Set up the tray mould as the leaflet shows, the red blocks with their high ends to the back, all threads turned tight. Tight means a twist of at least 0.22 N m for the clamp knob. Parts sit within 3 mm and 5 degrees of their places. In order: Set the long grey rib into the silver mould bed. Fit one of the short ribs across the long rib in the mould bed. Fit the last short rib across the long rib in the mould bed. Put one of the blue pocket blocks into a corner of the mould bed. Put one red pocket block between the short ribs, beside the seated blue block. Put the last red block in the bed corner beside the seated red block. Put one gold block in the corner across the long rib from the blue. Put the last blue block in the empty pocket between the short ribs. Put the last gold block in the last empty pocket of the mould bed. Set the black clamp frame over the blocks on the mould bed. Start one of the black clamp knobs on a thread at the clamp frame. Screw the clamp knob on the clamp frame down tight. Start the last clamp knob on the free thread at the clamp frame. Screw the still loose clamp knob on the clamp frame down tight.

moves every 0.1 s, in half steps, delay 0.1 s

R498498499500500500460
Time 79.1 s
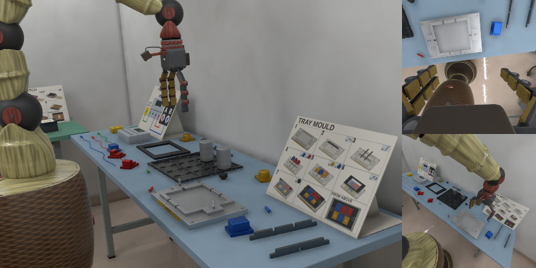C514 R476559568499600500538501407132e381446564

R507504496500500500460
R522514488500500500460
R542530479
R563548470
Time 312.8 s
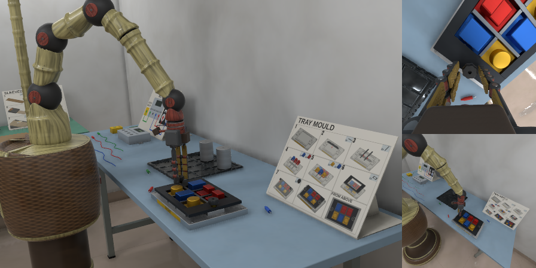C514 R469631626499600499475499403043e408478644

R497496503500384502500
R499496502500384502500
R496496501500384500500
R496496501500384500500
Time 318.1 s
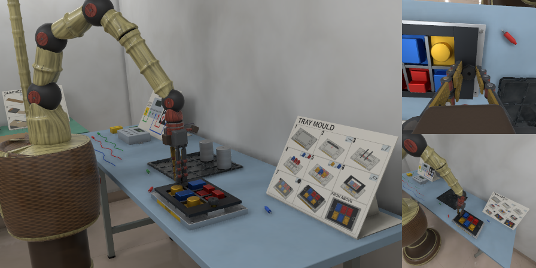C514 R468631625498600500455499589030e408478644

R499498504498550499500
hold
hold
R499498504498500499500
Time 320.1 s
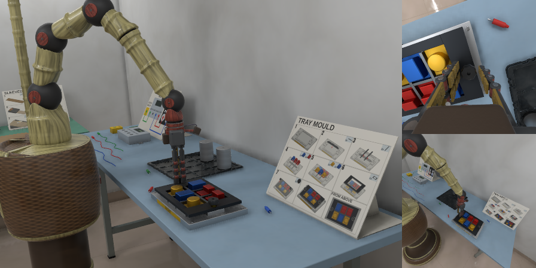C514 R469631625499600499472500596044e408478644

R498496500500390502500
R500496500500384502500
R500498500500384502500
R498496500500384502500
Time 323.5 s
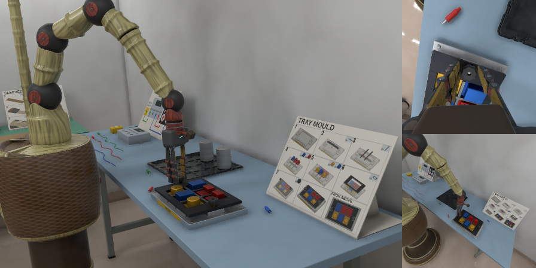C514 R469631626499600499566501575038e409478644

hold
hold
hold
hold
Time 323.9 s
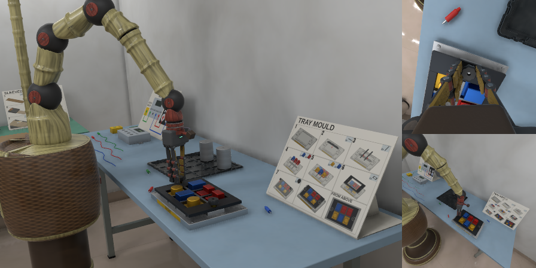C514 R469631626499600499566501575030e409478644

R498496500500518500500
R498496500500546500500
R499496502500576498500
R499496502500598498500
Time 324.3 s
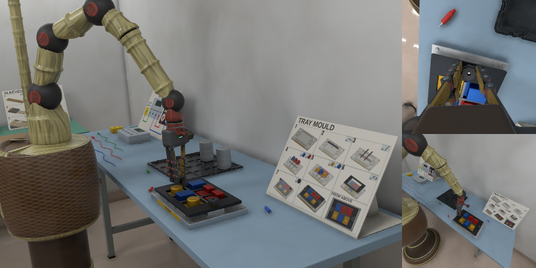C514 R469631626499600500576501565030e409478644

R498496500500610498500
R498496500498614499500
R498496500498616499500
R496496501498616499500
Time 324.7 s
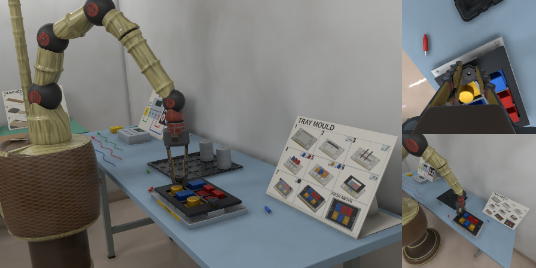C514 R469631626498600500600502496030e409478644

R496496501498616499500
R496496499498616499500
R494496499498616499500
R494496499498616499500
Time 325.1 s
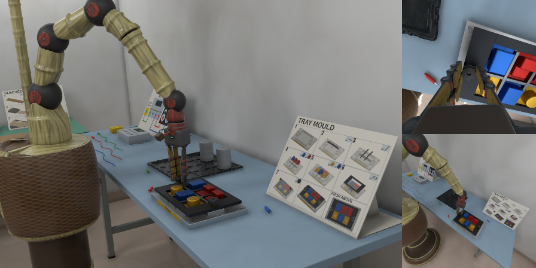C514 R470632626498600500564501423030e409478644

R494496501498616499500
R492496502496616499500
R492496502496616499500
R492496502496616499500
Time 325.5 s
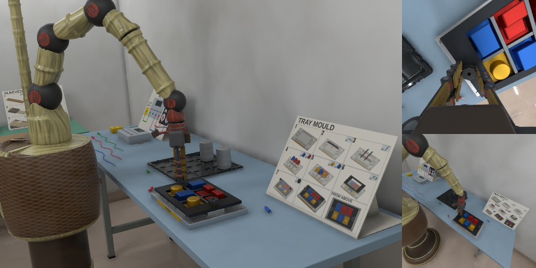C514 R470632625498600501486500401030e409478643

R493496504498616499500
R493496504498616499500
R493496504498614500500
R493496506498614500500
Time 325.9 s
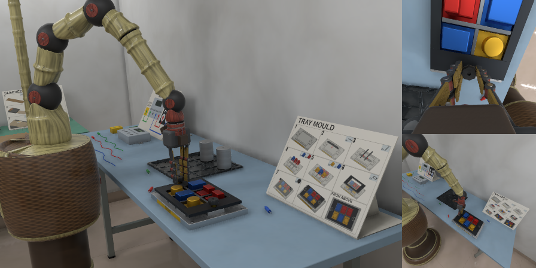C514 R470632624499600500417499444030e409478643

R493496506498616500500
R493496506498616500500
R495496505498616500500
R496496507498616500500
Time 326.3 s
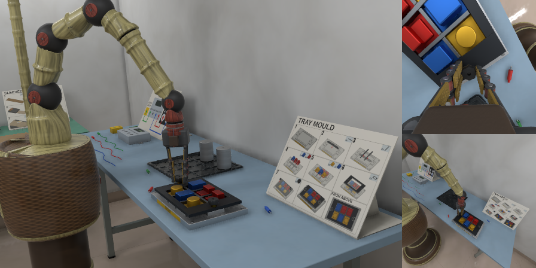C514 R469632624499600500403499523030e408478643

R496496507498616499500
R498496507498614499500
R498496507498604499500
R497496505498586499500
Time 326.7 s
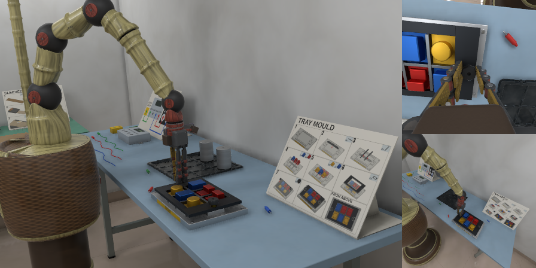C514 R469632625498600500451499587030e408478643

R499496504498556499500
R499496504498526499500
hold
hold
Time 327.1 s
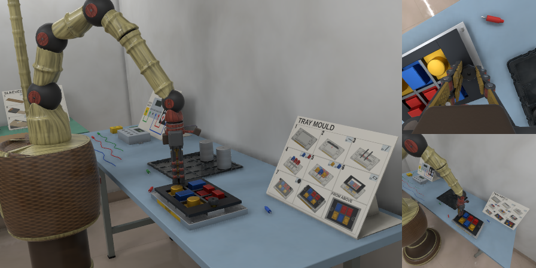C514 R468632625498600500493500600030e408478643

R498496500500500500500
hold
hold
hold
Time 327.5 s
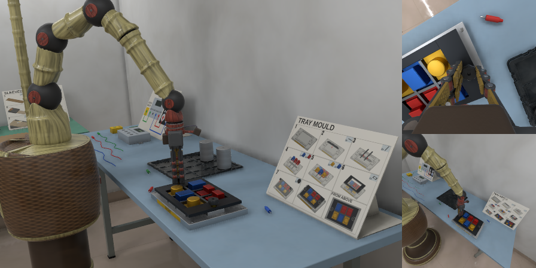C514 R468632625498600500494500600030e408479643

R498496500500500500514
hold
hold
hold
hold
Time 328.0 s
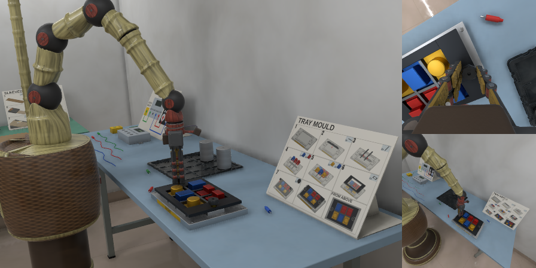C514 R469632625498600500494499600037e408479643

hold
R497496503500496498500
R499496502498472499500
R499496502498444499500
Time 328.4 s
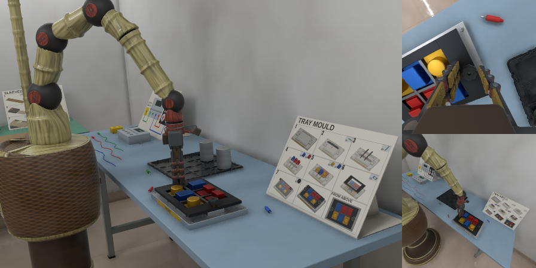C514 R468632625499600500491500600044e408478643

R500496502500416500500
R498498500500398502500
R500498498500388502500
R498496499500384502500
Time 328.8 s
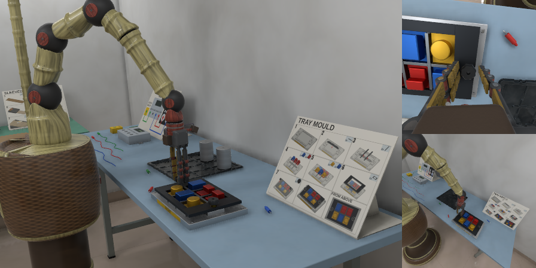C514 R469632625498600499434500575044e408478644

R500494500500384500500
R499496502502386500500
R499496502502386501500
R500496500500384502500
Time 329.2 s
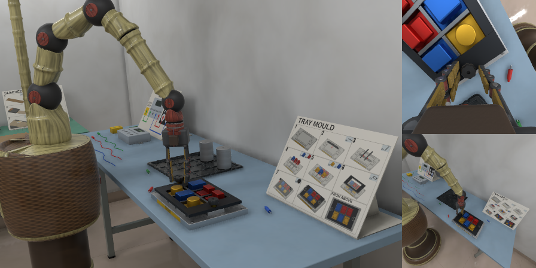C514 R469632625499600500400499502044e408478644

R500496500500384500500
R499498502500384500500
R499498502500384502500
R499496502500384502500
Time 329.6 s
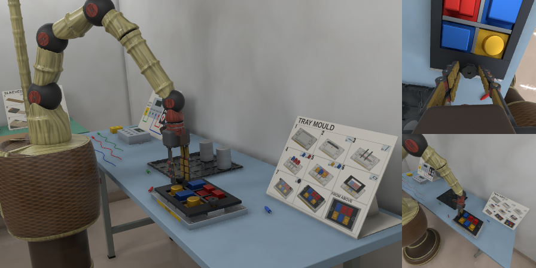C514 R469632625499600499431499427044e409478644

R499496502500386502500
R497496503500386500500
R497498503500384500500
R497496503500384502500
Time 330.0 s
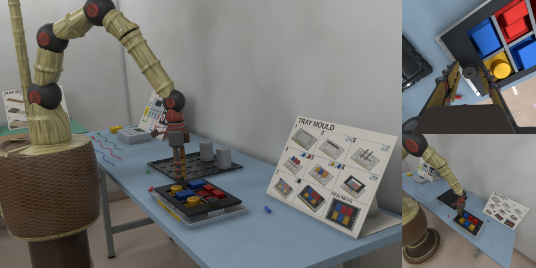C514 R469632625499600499507499400044e409478644

R497496503500384502500
R498496500500386500500
R496498501500386500500
R496496501500384502500
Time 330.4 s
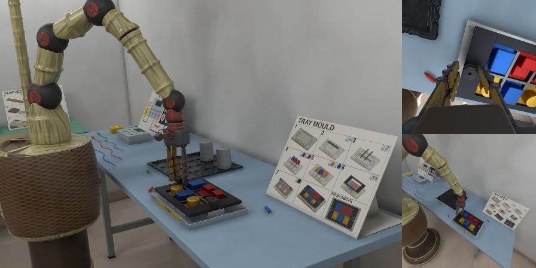C514 R469632626499600499578500438044e409478644

R494496501500384502500
R496496501500384502500
R496498501500386500500
R496496501502388500500
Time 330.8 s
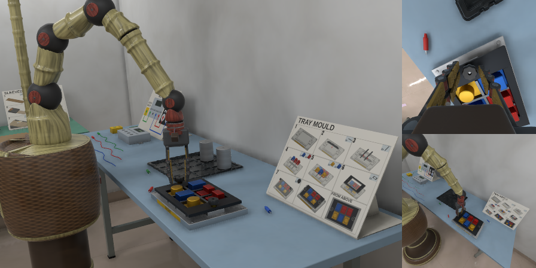C514 R469632626498600499599502517044e409478644

R496496501502402501500
R496496499500420502500
R496498501500452500500
hold
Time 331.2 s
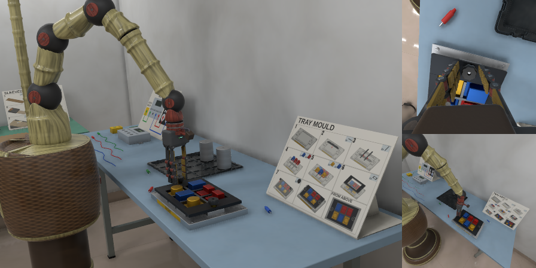C514 R469632625498600499568502573044e409478644

R498496500
R498496500500500500476
hold
hold
hold
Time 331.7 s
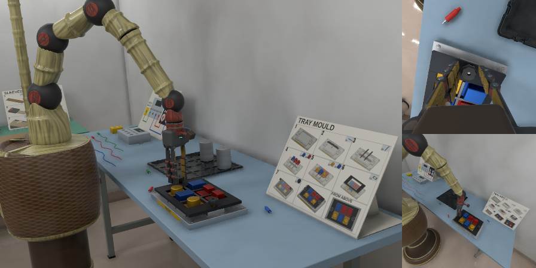C514 R469632626499600500566501575044e409478644

hold
hold
hold
hold
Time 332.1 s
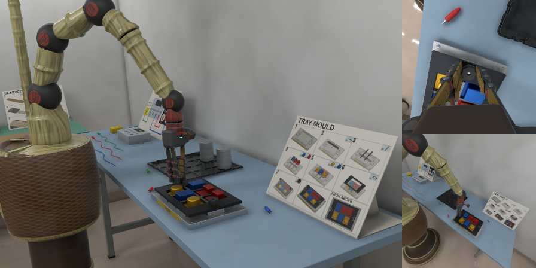C514 R469632626499600500566501575031e409478644

hold
hold
R498496500500504500500
R498496500500526498500
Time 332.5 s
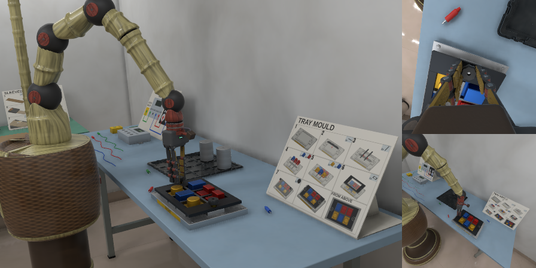C514 R469632626499600500566501575030e409478644

R498496500500554498500
R499496502498582499500
R499496502498602499500
R498496500498614499500
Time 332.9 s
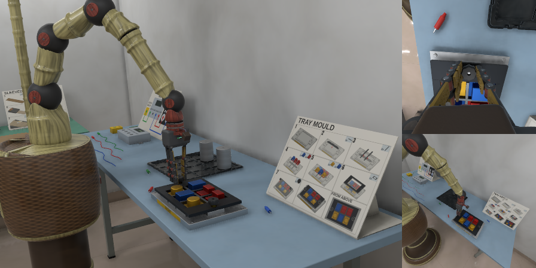C514 R469632626499600500588501548030e409478644

R498496500498616499500
R498496500498616499500
R496496501498614499500
R496496501498616499500
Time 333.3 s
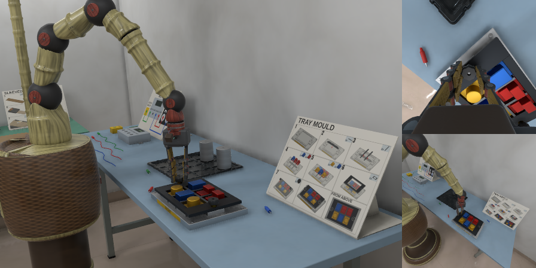C514 R470632626498600500595501469030e409478644

R496496499498616499500
R494496499498616499500
R494496499498616499500
R494496501498616499500
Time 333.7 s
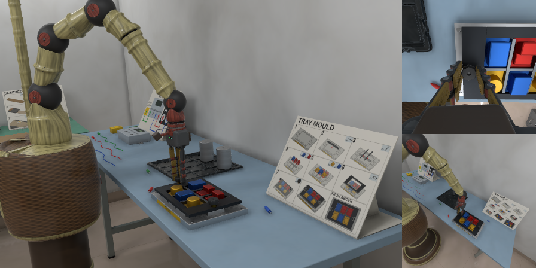C514 R470632625498600500541501409030e409478643

R494496501496616499500
R492496502496616499500
R492496502496614499500
R493496504496614499500
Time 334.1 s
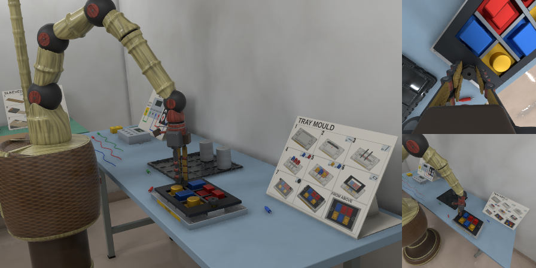C514 R470632625499600500460500408030e409479643

R493496504498616499500
R493496504498616499500
R493496504498616500500
R493496506498616500500
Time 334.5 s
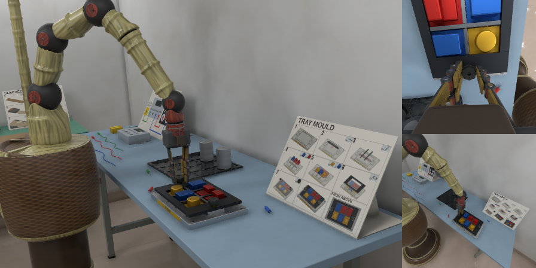C514 R470632624499600500405499468030e409478643

R495496505498616500500
R495496505498614500500
R495496505498614499500
R498496507498616499500
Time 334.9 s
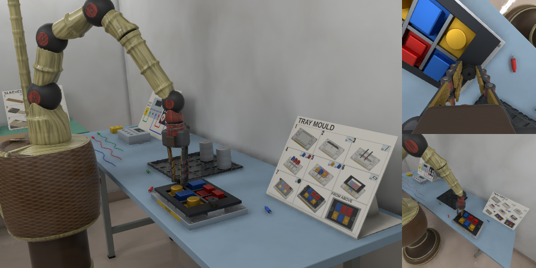C514 R469632624499600500412499548030e409478643

R498496507498614499500
R497496505498598499500
R499496504498578499500
R499496504498548499500
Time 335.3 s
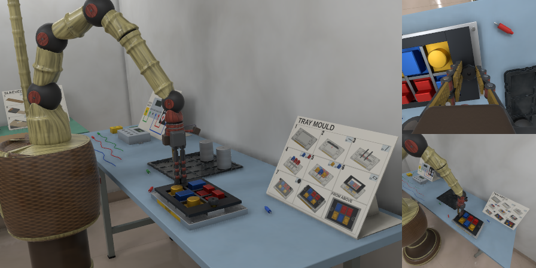C514 R468632625498600500472499596030e409479643

hold
hold
hold
R498496500500500500500
hold
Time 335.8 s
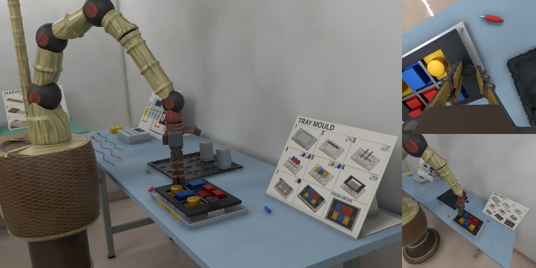C514 R468632625498600500494500600030e409479643

hold
hold
R498496500500498500514
hold
hold
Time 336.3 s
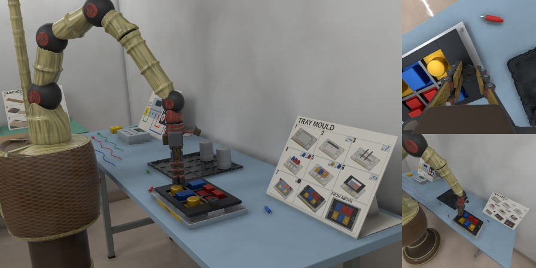C514 R468632625498600501494499600030e409479643

hold
hold
hold
R497496503498492499500
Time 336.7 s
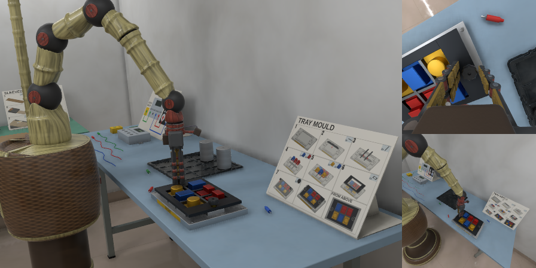C514 R469632625498600501493499600044e409479643

R499496502498466499500
R499498502498438500500
R500498500500414500500
R500496500500400500500
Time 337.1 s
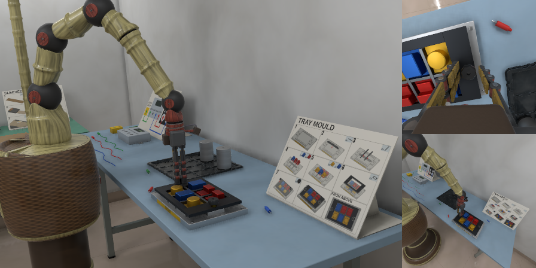C514 R469632625498600499463500593044e409479644

R498496499500396502500
R498496500500394502500
R500496500502394501500
R500496500502394501500
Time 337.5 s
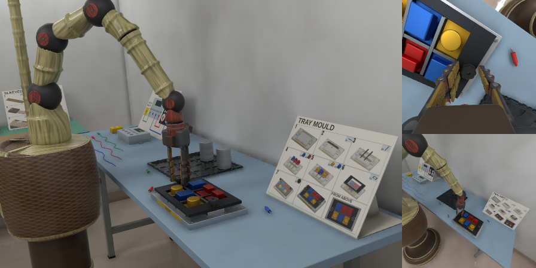C514 R469632625499600499410499543044e409479644

R500496500500394500500
R499498502500394500500
R499496502500394502500
R499496502500394502500
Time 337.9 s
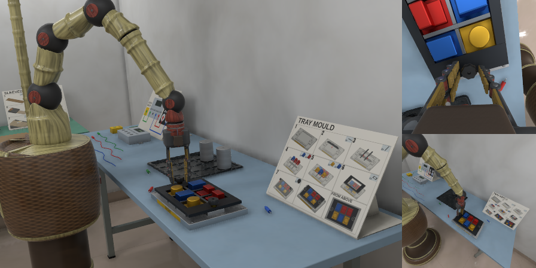C514 R469632625499600499405499468044e409479644

R500496502500394500500
R497498503500394500500
R497496503500394502500
R499496502500394502500
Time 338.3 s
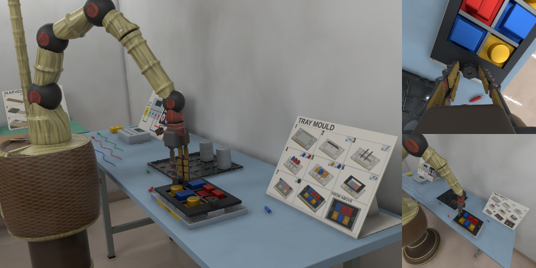C514 R469632625499600499454499411044e409478644

R500496502500394502500
R497498503500394502500
R497496503500394500500
R495496503502394500500
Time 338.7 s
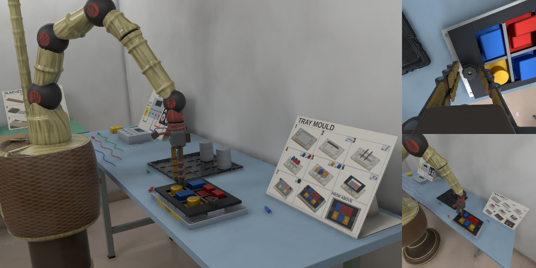C514 R470632626498600499528500404044e409479644

R496496501502394501500
R496498501500394502500
R498498500500394500500
R496496501500400500500
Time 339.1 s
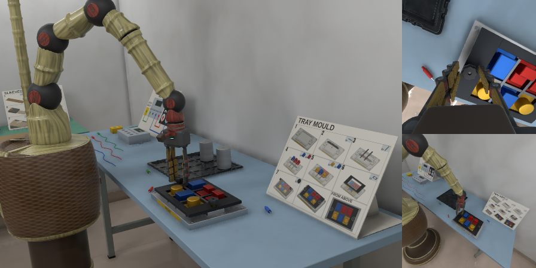C514 R469632626498600500587501450044e409478644

R496496501500412500500
R496496501500432500500
R496496501500462500500
hold
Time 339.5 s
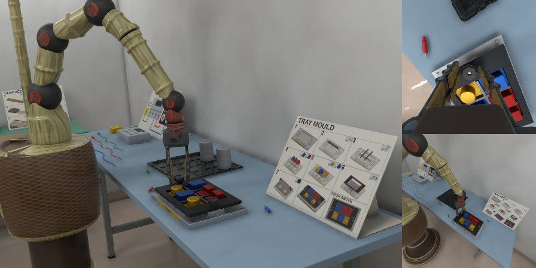C514 R469632626499600499600501505044e409478644

hold
R498498500500500500476
hold
hold
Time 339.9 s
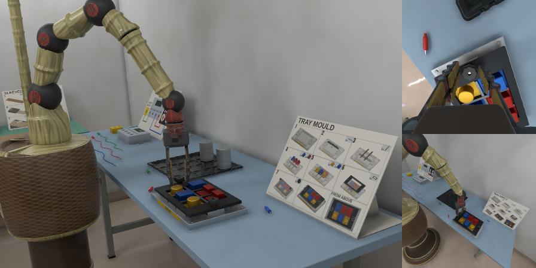C514 R469632626499600499600501507044e409478644

hold
hold
hold
R497496503
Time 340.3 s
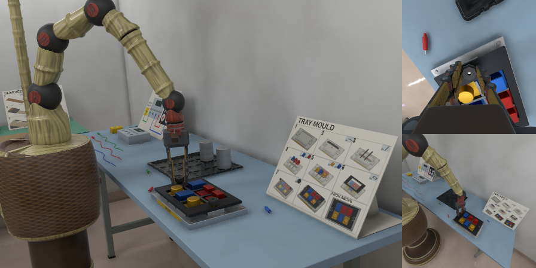C514 R469632626499600499600501507031e409478644

hold
hold
hold
R496496501500510500500
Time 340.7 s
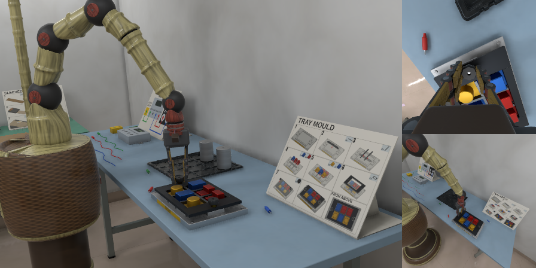C514 R469632626499600499600501507030e409478644

R496496501500534500500
R496496501500562500500
R496496501500584498500
R496496501500596498500
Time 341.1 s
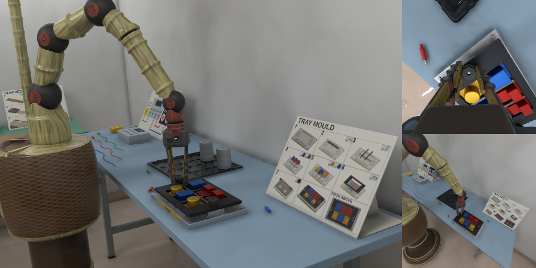C514 R469632626499600500597501477030e409478644

R496496501500602498500
R496496501498604499500
R496496501498604499500
R496496501498604499500
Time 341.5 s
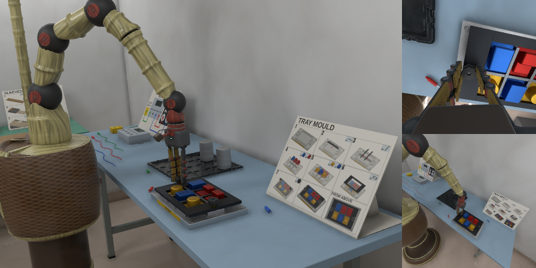C514 R470632625498600500558501419030e410479644

R496496501498604499500
R494496501496604499500
R494496501496602499500
R494496501496602499500
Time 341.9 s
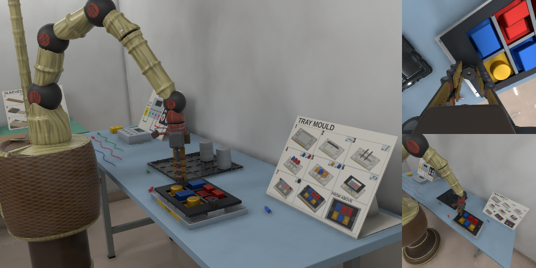C514 R470632625498600501488501401030e410479643

R494496501496604499500
R495496503496604499500
R495496503496604499500
R495496503496600501500
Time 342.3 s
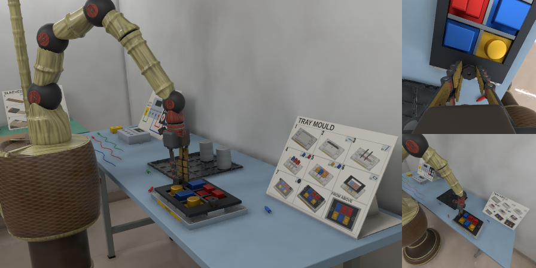C514 R470632625499600501425500434030e409479643

R495496503496588501500
R495496503498574500500
R495496503498564500500
R495496505498556500500
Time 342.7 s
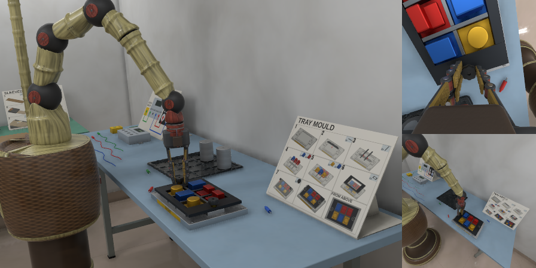C514 R469632624499600500401499488030e409479643

R495496505498550500500
R495496505498546500500
R497496505498544500500
R497496505498536500500
